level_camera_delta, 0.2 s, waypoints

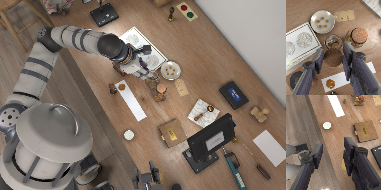R 7 735 9, -12 81 58, 98 0 20, 38. L 10 790 370, 45 89 9, 21 0 -98, 34. Camera 1707, 0 95 32, 100 0 0

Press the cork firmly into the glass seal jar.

R500500500 L523507504500500500490
